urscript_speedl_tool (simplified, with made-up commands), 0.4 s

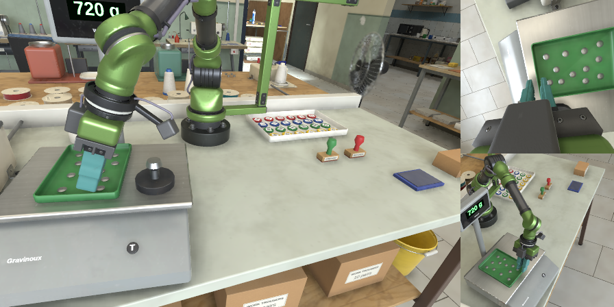R -206 260 355, -35 94 -7, -18 0 98, 16. Camera 412, 4 49 87, 100 -7 0

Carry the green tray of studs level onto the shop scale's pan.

speedl(in_tool([0.055, 0.000, -0.146, 0.00, 0.00, 0.00]), a=5)
rq_move(210)
